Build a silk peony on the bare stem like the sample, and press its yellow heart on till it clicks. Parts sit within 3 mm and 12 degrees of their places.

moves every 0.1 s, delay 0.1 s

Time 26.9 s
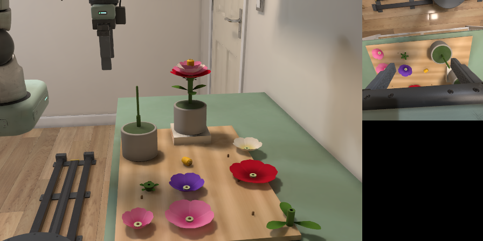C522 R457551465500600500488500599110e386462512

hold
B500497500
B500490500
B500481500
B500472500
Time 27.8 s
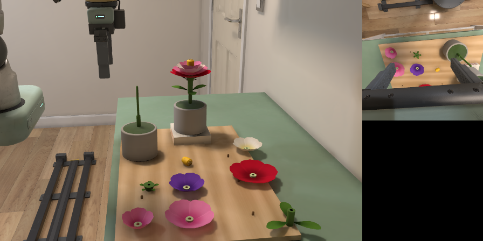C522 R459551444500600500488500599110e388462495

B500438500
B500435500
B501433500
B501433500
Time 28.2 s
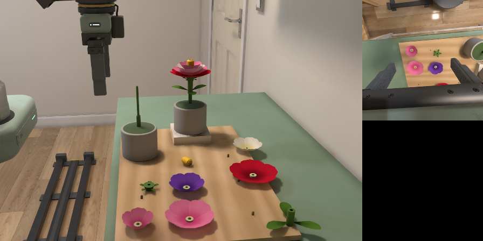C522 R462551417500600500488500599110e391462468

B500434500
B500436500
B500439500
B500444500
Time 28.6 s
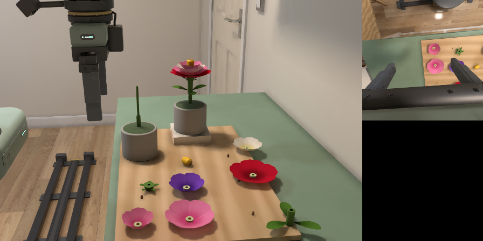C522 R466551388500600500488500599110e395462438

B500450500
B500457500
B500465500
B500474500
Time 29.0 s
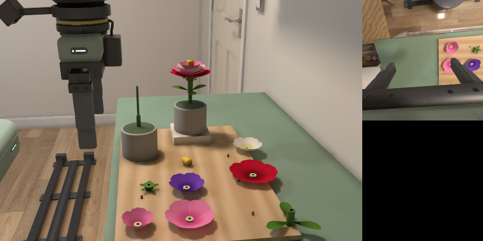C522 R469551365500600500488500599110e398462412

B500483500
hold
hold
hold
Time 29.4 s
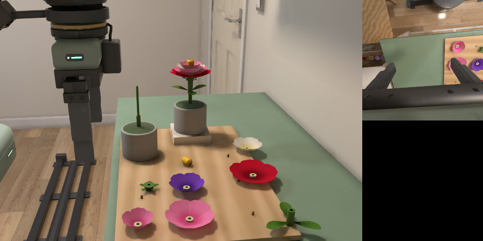C522 R469551361500600500488500599110e398462408

hold
hold
hold
R506504503500500500460
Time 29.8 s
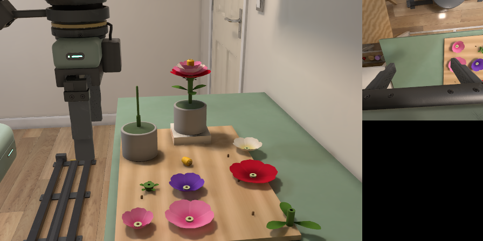C522 R469551361500600500488500599110e398462408

R513509507500500499460
R523516513500499498460
R531521518500499498466
R538525521500499498500
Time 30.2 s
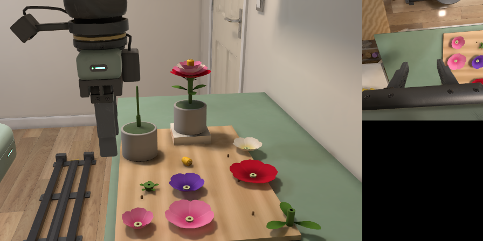C522 R479557366502600500487500599036e404464407

R540526522501499498500
R540526523501499497500
R540526523500499497500
R540527523500499497500
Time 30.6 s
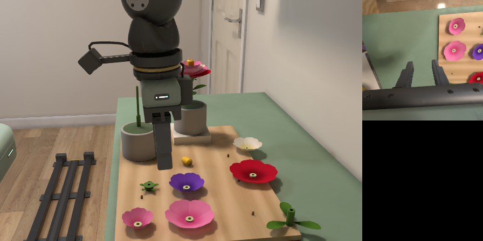C522 R496569376505600501486500599036e418470405

R540527522500499497500
R540527522500499497500
R540526523501499497500
R540526523501499497500
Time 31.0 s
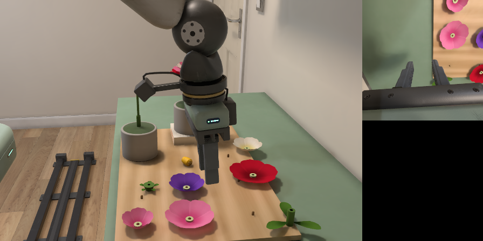C522 R514581386509600502484500599036e432480405

R539526522500499497500
R539527522500499497500
R540527522
R540527522500499497500
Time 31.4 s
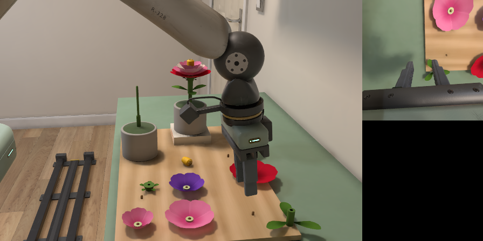C522 R532593396512599502483500599036e446493408

R540526523500499497500
R538525521501499497500
R534523519501499497500
R525517514
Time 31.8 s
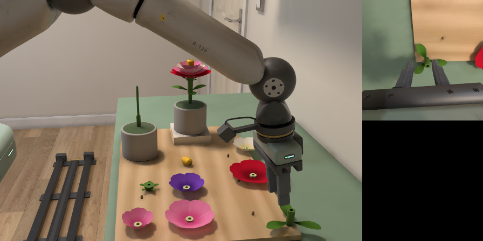C522 R548604405516599503481500598036e457509412

R517510510
R508505504500500499500
hold
hold
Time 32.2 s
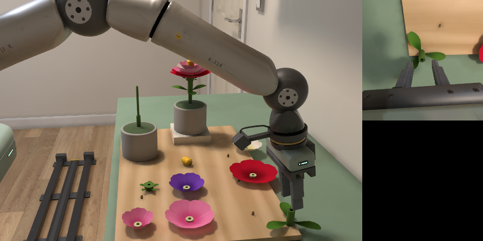C522 R553607408517599503481500598036e460514413

hold
R501505500
R502510499
R502516499
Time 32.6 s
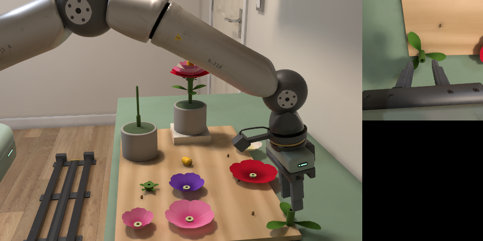C522 R553609408517599503481500598036e460516413

R501518500
R501516500
R501509500
R500504500
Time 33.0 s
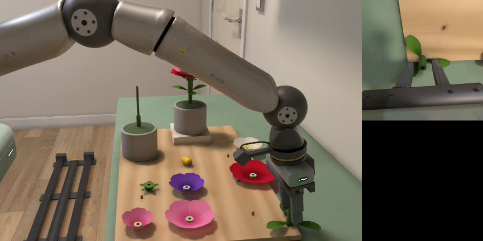C522 R554615408517599503481500598036e462519413

hold
hold
R500500500500500500476
hold
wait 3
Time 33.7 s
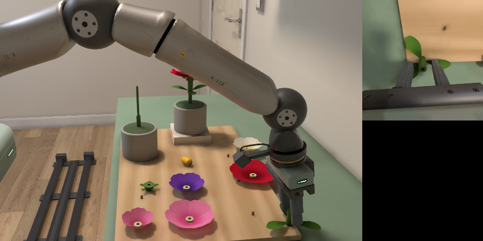C522 R554616408517599503481500598036e462520413

hold
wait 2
R500496500
R499490500
R497481502
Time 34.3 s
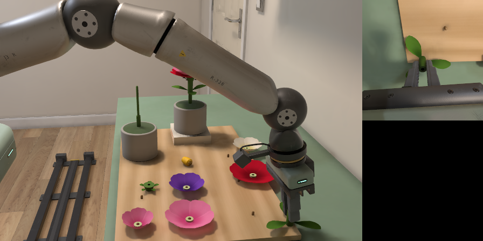C522 R554615408517599503481500598014e462519413

R494474506
R486471514
R478474520
R479482519
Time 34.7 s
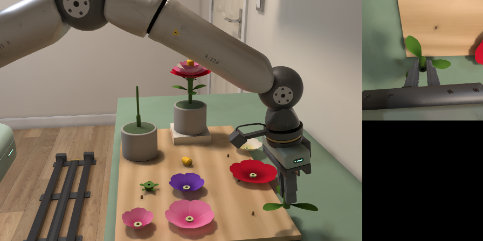C522 R550605411517598503481500598014e458510414

R485489514
R492496507
hold
hold
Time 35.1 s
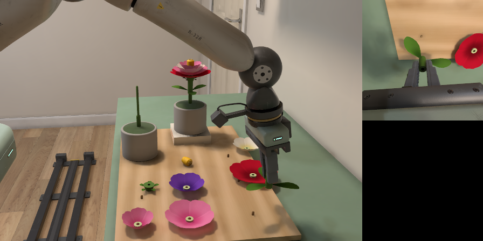C522 R543599417517598503481500598014e453500418

R500500500
hold
hold
R495498505
R489494511
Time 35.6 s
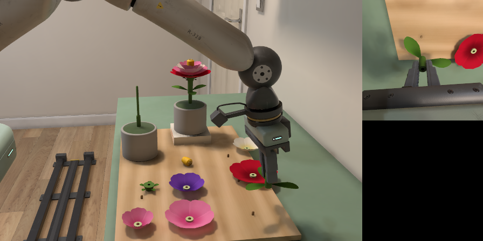C522 R543599417517599503481500598014e452500418

R480487519
R472483526
R467480531
R465480533
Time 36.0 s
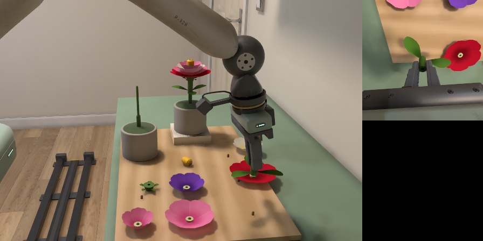C522 R535594425517598503481500598014e447492422

R464480534
R464480534500500500500
R465479533
R465479533
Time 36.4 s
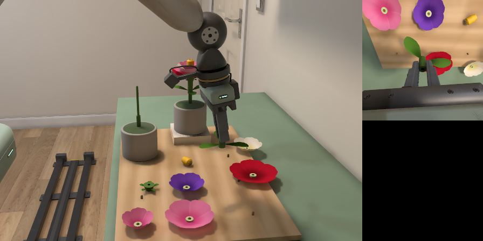C522 R517584442518598503481500598014e430476430

R465480533
R465480533
R465479534
R464479534
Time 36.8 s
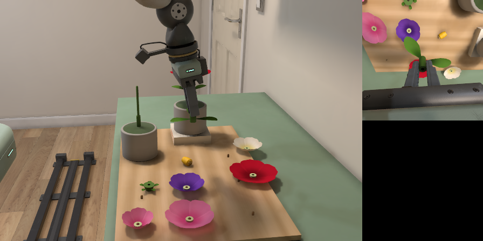C522 R504576455518598503481500598014e419470434

R464480533
R465480533
R465480534
R466480533
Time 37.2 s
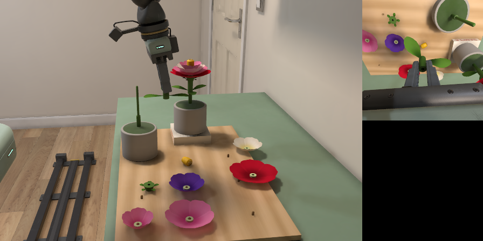C522 R488567469518598503481500598014e406464437

R469483529
R474489524
R483495516
R492499509
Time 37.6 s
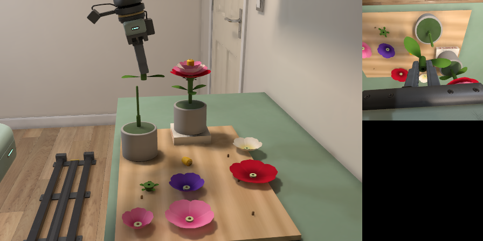C522 R473560483518598503481500598014e395461437

R497501504
R499501501
hold
hold
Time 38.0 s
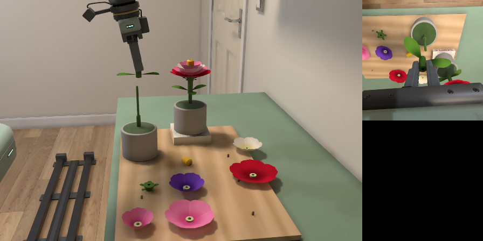C522 R472560485517598503481500598014e395461437

R499503501
R498506503
R497510504
R497513504
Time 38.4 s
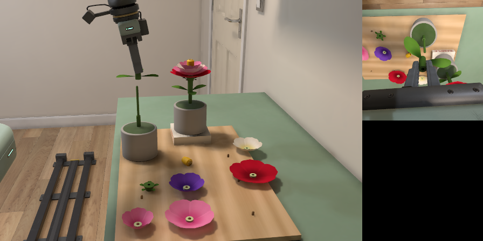C522 R471562485517598503481500598014e396461438

R498513503
R499513502
R499516501
R500520500
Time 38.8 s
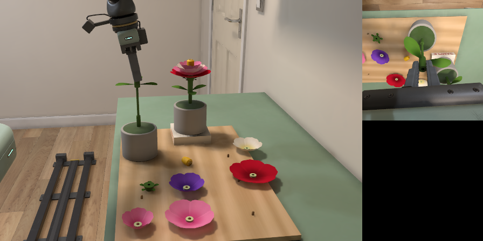C522 R470568487517598503481500598014e398462439

R500525500
R500528500
R500528500
R500526500
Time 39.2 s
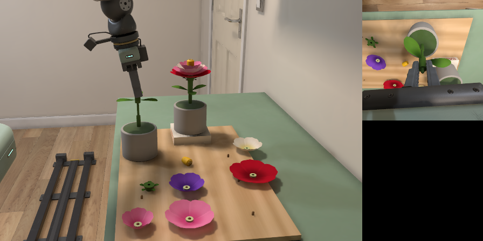C522 R470581487517598503481500598014e405465443

R500520499
R500513499
hold
R500501500
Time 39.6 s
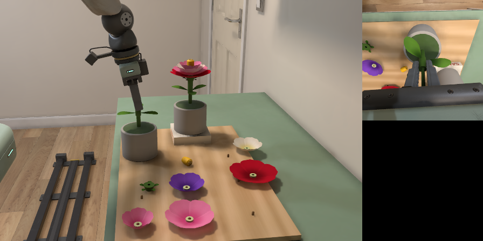C522 R470587487517598503481500598014e408466446

hold
hold
R500500500500500500516
hold
hold
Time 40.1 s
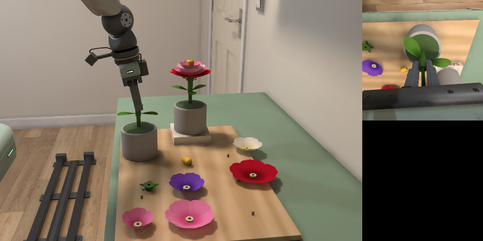C522 R470587487517598503481500598014e408466446

hold
hold
hold
R500497500
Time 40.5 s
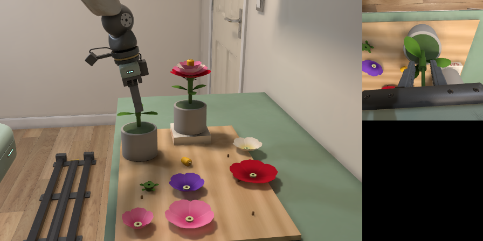C522 R470587486517598503481500598030e408466446

R500492500
R498486498
R493482494
R484483487500500501500
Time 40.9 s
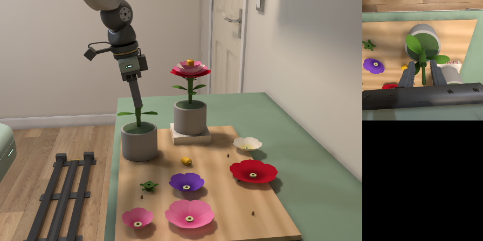C522 R469581485517598503481500598030e404464443

R473489478499500502500
R466495472499500503500
R463498468500500503500
R469504467500500503509
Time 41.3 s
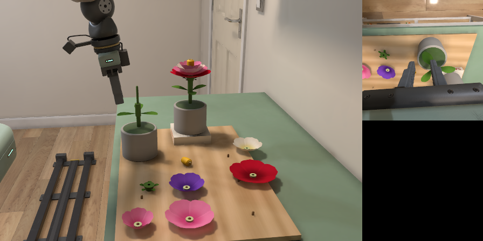C522 R455578474514599503481500598030e391459435

R482510469499500504500
R500518471499500504500
R517525473499500504500
R527530474499500503500
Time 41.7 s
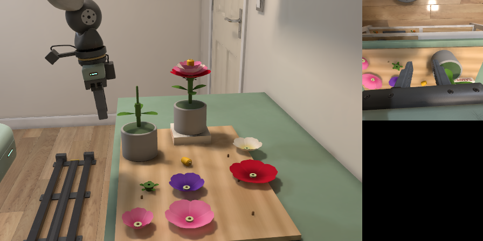C522 R452584462510600502481500598039e390459432

R532532474499500503500
R532532474499500503500
R533532475499500503500
R532531476499500503500
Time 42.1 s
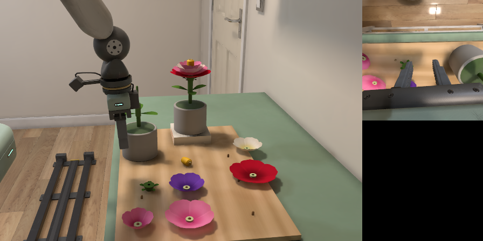C522 R468600449503600501481500598039e415468435

R530529477499500502500
R524524480500500502500
R516516486500500501500
R509508493
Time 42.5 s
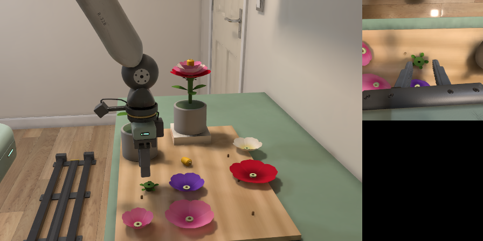C522 R478610441500600501481499598039e428475432

R504503498
hold
hold
hold
hold
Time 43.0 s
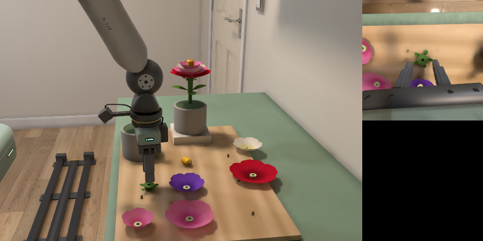C522 R480611440500600500481500598039e431477432

R500504500
R500508500
R501511500
R501513500
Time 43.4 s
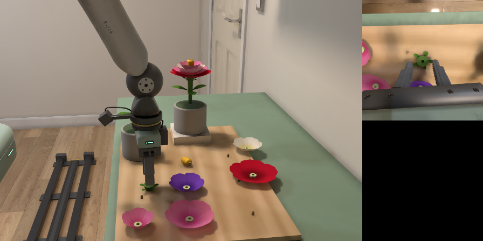C522 R480613440500600500481500598039e432478432

R500511500
R500507500
hold
R500501500
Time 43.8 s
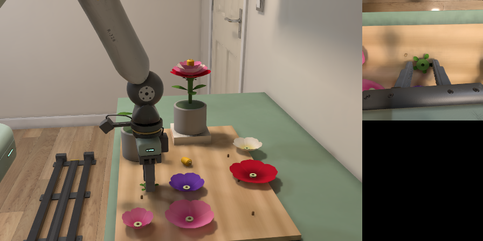C522 R480617440500600500481500598039e435480433

R500500500500500500484
hold
R500501500
hold
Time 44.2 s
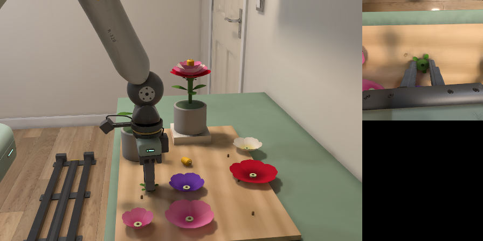C522 R480617440500600500481500598024e435480433

hold
hold
R500498500
R500494501
R500485501
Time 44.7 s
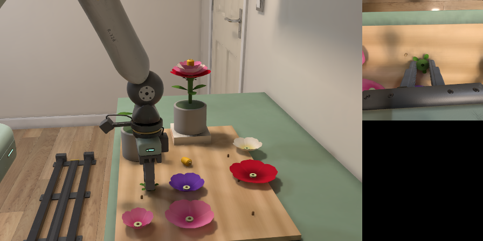C522 R480616440500600500481500598024e434480433

R500477502
R499471504
R498469506
R498475507
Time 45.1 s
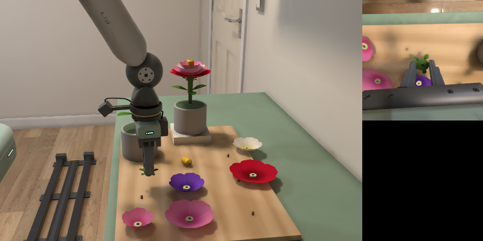C522 R480606442500600500481500598024e428475432

R499484506
R500493504
R500498501
hold
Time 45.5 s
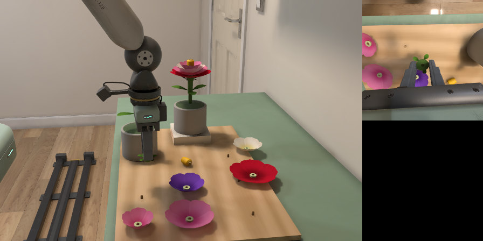C522 R479600444500600500481500598024e423471432

hold
R499494504
R498487509
R496477516
R496468522
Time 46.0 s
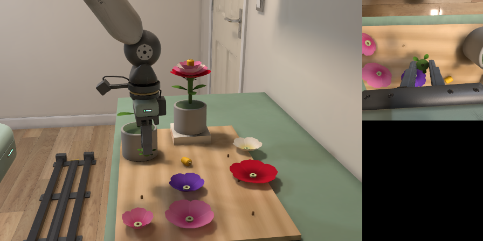C522 R478596446500600500481500598024e421470433

R494462526
R494460529
R493461530500500499500
R493463532
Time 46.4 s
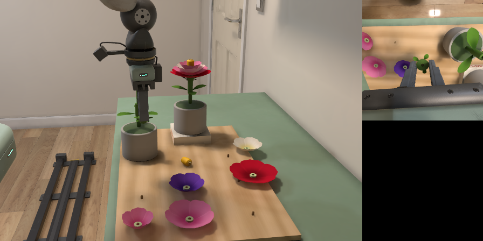C522 R476577460501600500481500598024e407464435

R492467535
R492473539
R492480541501500500500
R492486540
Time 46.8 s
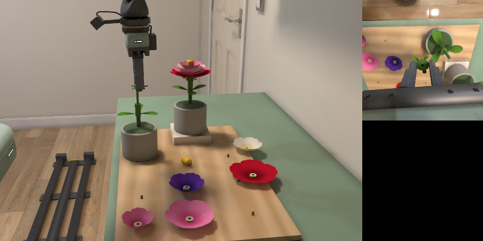C522 R472565477502600500481500598024e402462437

R493495531
R495504520
R499508509
R500508503
